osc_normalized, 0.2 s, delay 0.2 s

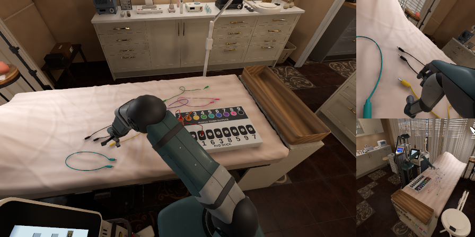R 570 408 38, -7 15 -99, 91 41 0, 34, tips 15 13 111, 15 81 112, 6 44 74. Base. Head -12 49. Camera 17 157 798, 64 -14 -75, -21 -98 0

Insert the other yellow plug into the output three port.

[0.000, 0.000, 0.000, 0.000, 0.000, 0.000, 0.27, 0.000, 0.000, 0.000, 0.000, 0.000, 0.000, 0.000, 0.000, 0.000, 0.000, 0.000, 0.000, 0.000, 0.000]
